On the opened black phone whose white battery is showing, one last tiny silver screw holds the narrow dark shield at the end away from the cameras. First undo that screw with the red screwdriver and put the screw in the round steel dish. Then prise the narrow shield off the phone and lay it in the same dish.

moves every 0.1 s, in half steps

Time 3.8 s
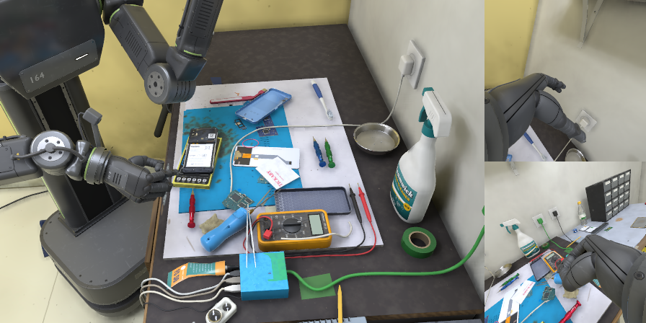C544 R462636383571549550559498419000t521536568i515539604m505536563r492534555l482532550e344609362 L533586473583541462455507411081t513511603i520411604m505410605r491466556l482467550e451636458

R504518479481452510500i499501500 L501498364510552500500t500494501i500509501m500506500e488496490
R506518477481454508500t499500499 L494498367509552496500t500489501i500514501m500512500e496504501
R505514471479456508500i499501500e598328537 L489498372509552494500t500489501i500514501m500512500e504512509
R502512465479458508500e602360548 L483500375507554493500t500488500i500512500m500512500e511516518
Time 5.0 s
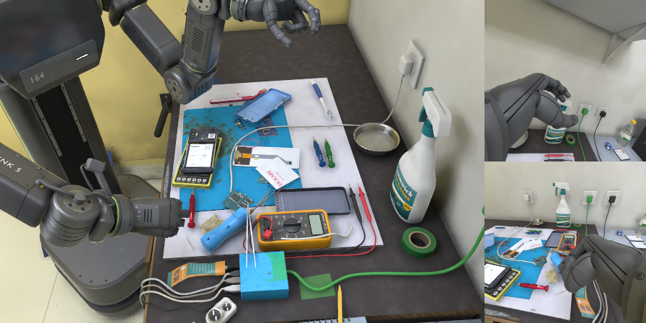C544 R463647371512576564599495489000t519537567i514540605m505536563r492534555l482532550e374583371 L519587411537541417408531475032t513484605i520439605m505439605r491466555l482467550e461643472

R503520481483458509500t499500500i500499500e554566515 L403556414523540492500t500493499i500504499m500504499r500500499e546502561
R501516486485466507500t499500500i500501500e548562516 L400568421530536495500t500502500i500499500m500498500r500500501e549488556
R499512492491476506500i500501500e535546514 L401572429532530498500i500499500e556470551
R497506496 L405568436535526500500e596410570
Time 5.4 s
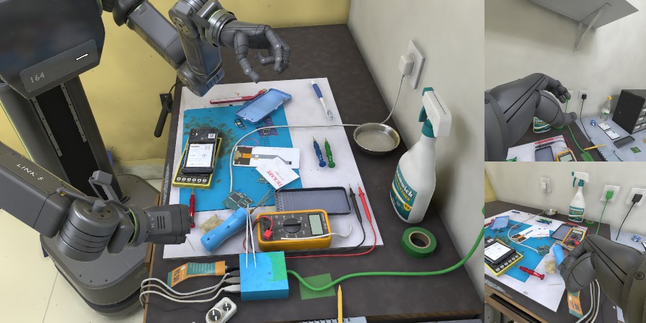C544 R463650368495581558600499509000t518537567i515539604m505536563r492534555l482532550e381591373 L504597398523551417407537498028t513481604i520441605m505440605r492466556l483467550e468643481

L415568447535520502500e616354578
Ri500501500 L426576461538514505500e615300574
L438586475539506511500e579294542
Ri500501500 L445590486541500515500e543296510
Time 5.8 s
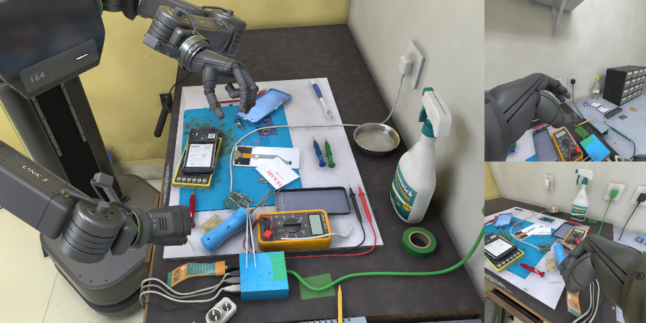C544 R463650368493582557599500512000t518537567i515538604m505536563r492534555l482532550e382593374 L491607389515564425408536512030t513482604i520440605m505439605r492466556l483467550e484618490

Ri500501500e505504503 L448592495546492516500e507310480
L452592503548486516500e483330461
Ri500501500 L457590510548482516500e463358444
L460590514548480518500e451392434
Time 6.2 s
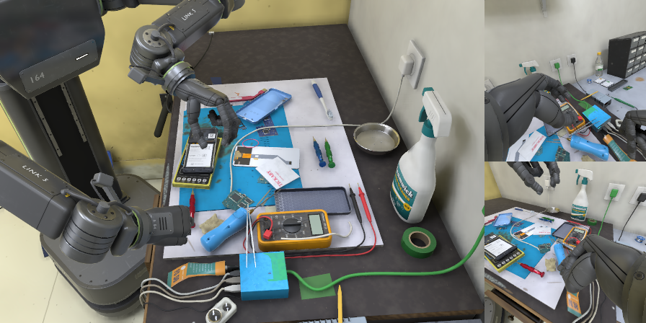C544 R463650368493582557599500512000t518537568i515537604m505536563r492534555l482532550e382593374 L481624388512583445404524515030t513482604i520440605m505439605r492466556l483467550e484590486

Ri500501500 L460590515548478518500e443420425
L458592514548478518500e441448421
L455594512548478516500e438468420
R498498502i500501500 L455596512546480516500e438490418
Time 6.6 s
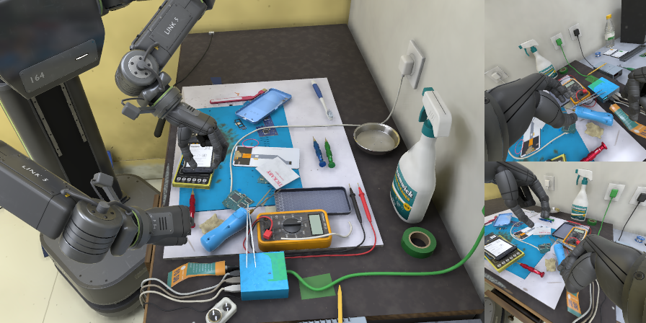C544 R463650368493582557599500512000t518537568i515537603m505536563r492534555l482532550e382593374 L476637391509593466401513509030t513482604i520440605m505439605r492466556l483467550e475580474

L455600510546480516500e434504417
L457598510543480514500e435516421
L463592509537484514500e442528429
L471578507528488509500e458538447
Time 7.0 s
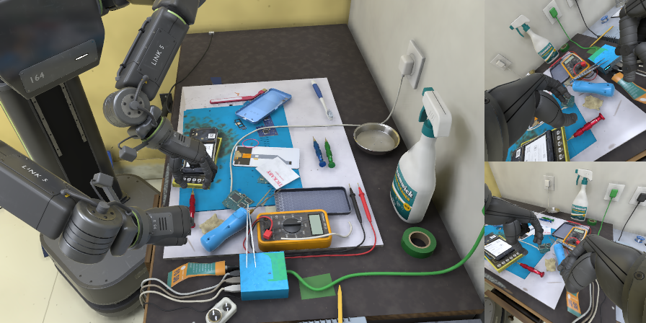C544 R463650367493582557599500512000t518536568i515537603m505536563r492534555l482532550e382592374 L468655393503600493400503499030t513482604i520440605m505439605r492466556l483467550e465581462

L483560505
L493542505509496502500
L499522504502498502500
hold
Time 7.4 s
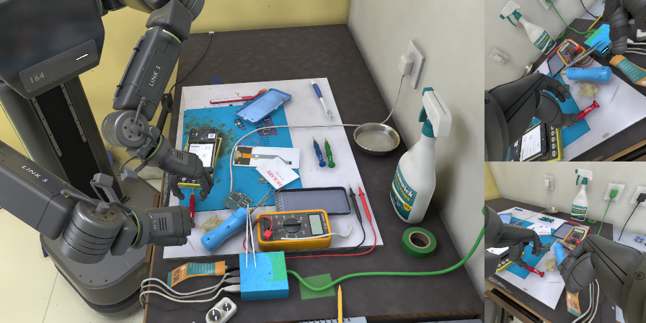C544 R463650367493582557599500512000t518536568i515537603m505536563r492534555l482532550e382593374 L466664394500600500400500496030t513482604i520440605m505439605r492466556l483467550e462585458

L498502502
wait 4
R499498504 L501498504
hold
hold
R497498505
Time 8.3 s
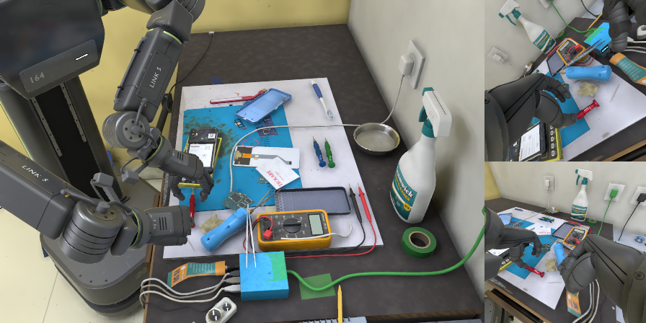C544 R463650368493582557599500512000t518536568i515537603m505536563r492534555l482532550e382593374 L466664394500600500400500495030t513482604i520440605m505439605r492466556l483467550e462586458

L498498502
hold
hold
L498510502
L500524502
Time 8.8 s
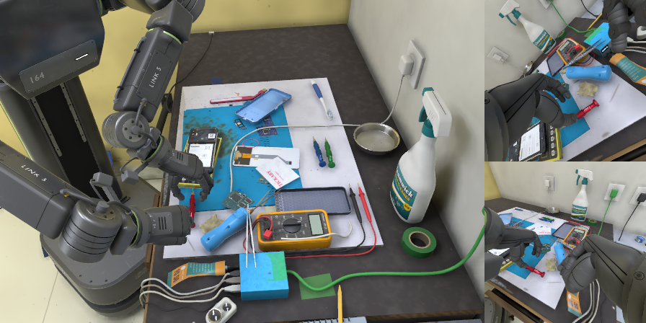C544 R462650368493582557599500512000t518536568i515537603m505536563r492534555l482532550e382592374 L466664394500600500400500495030t513482604i520440605m505439605r492466556l483467550e462586458

L500544502e503542493
L500556502e505558493
L498556502
L500546502
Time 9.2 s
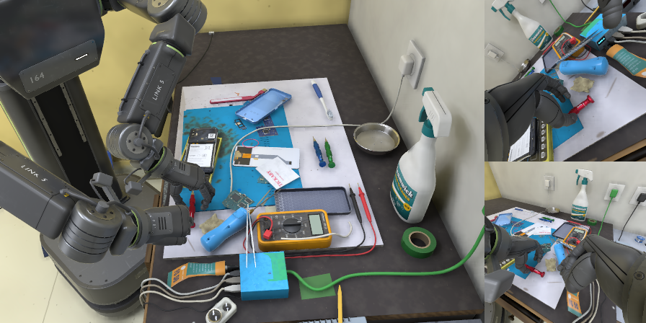C544 R463650368493582557599500512000t518536568i515537603m505536563r492534555l482532550e382592374 L466672394500600500400500495030t513482604i520440605m505439605r492466556l483467550e463593457

L498532502
L498522502
L499514504
hold
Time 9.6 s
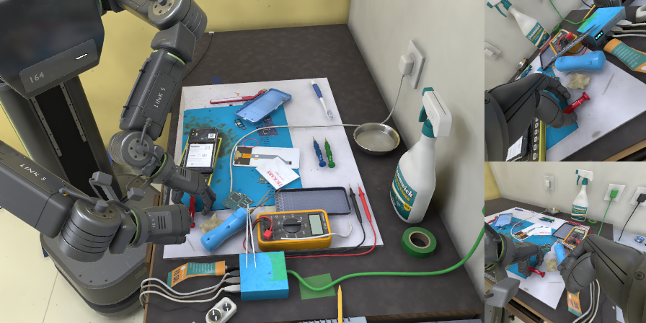C544 R462650368493582557599500512000t518536568i515537603m505536563r492534555l482532550e382592374 L466675394500600500400500495030t513481604i520440605m505438604r492466556l483467550e463595456

R502500502 Lm500499501
Lt500495500i500502500m500502501r500500499l500500499
Lt501490499i500505500m500504500r500500497l500500498
Lt501487498i499506499m500505499
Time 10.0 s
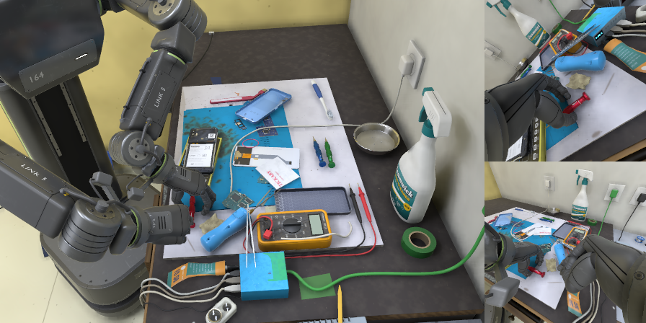C544 R462650368493582557599500512000t518536568i515537603m505536563r492534555l482532550e382593374 L466675394500600500400500495029t513481604i520442605m505439604r492466555l482467549e463596457

L500510502t501487497i499505499m500506499l501500498
L501502504t501486497i500504499m500506499r500500498l501500498
L505498503m500504499r500500498
Li500502500r500500498l500500498
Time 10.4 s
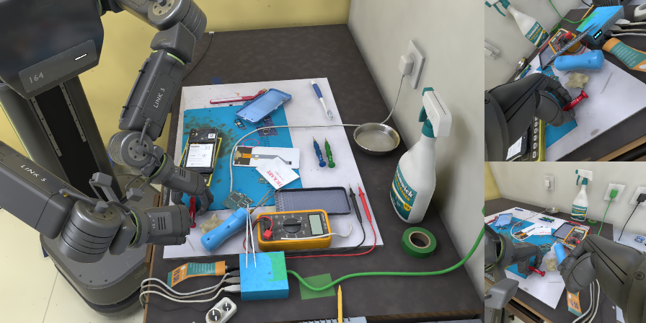C544 R462650368493582558599500512000t518536568i515537603m505536563r492534555l482532550e382593374 L465675394499600500400499496017t512475603i519447604m505445603r492466553l483467547e463596457

Lt501493498i500503499m500502500r500500498l500500498
Lt500497500m500501501r500500498
Lt500501501i500502500m500500501r500500498l500500498
L498496502t500500501i500502500m500501501r500499498l500499498
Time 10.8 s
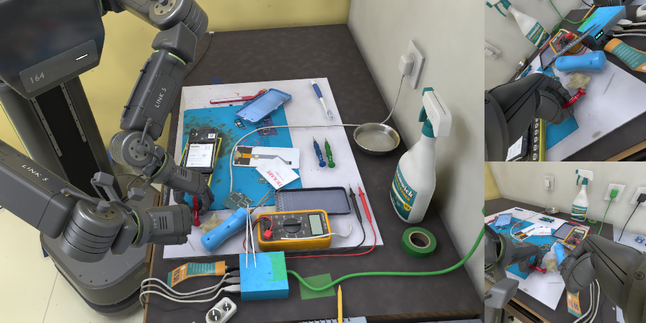C544 R463650368493582557599500512000t518536568i515537603m505536563r492534555l482532550e382592374 L466675394500600500400500495010t513470602i520448604m505447604r492467550l482467545e463595457

Lt500500501i500501500m500499500
Lt500499500i500502500m500501500
Lt500498500r500499500l500499500
Ll500500501
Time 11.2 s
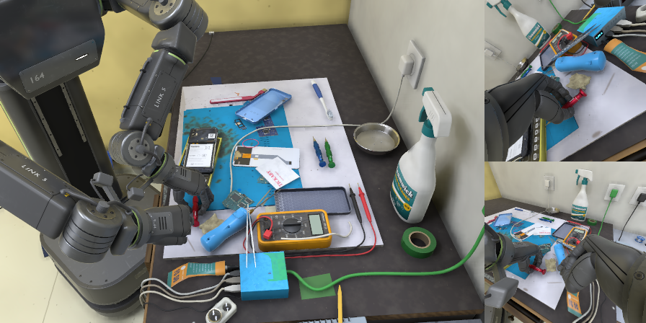C544 R463650368493582558599500512000t518536568i515537603m505536563r492534555l482532550e382592374 L466675394500600500400500495011t513471604i520448605m505447604r492466549l482466543e463595457

Lt501497499m500501500
Li499502500m500502500
hold
L498494502t501496499i499504499
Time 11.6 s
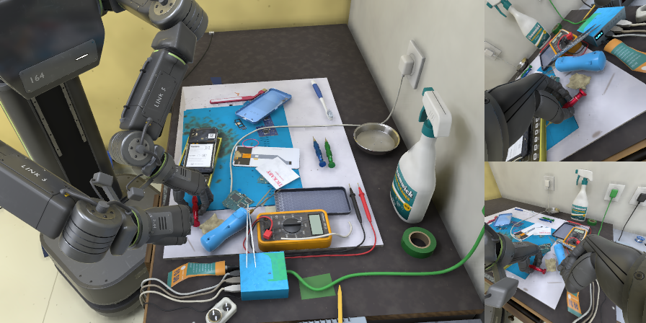C544 R463650368493582558599500512000t518536568i515537603m505536563r492534555l482532550e382592374 L466675394500600500400500495010t513470603i519448605m505448604r492465549l482466544e463595457

L498488502t501494499m500502500l500499500
L500480502t501494498m500502499r499499499l500499499
L501476504t501493498i500504499m500503499e498480500
L501480504i500505499
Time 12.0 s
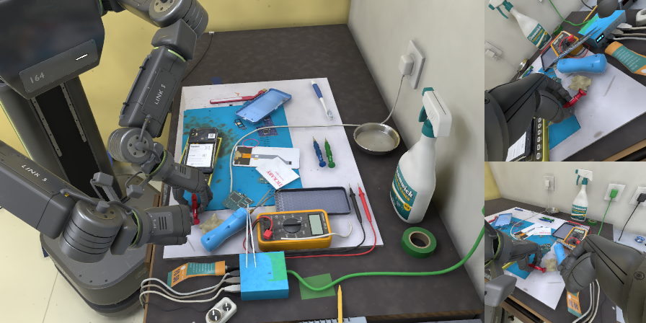C544 R463650368493582558599500512000t518536568i515537603m505536563r492534555l482532550e382592374 L466673394500600500400500495009t513470603i520449605m505448604r491464548l482465544e463594457

Lr500499499l500500499
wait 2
L498498502
hold
L498494502496502501500
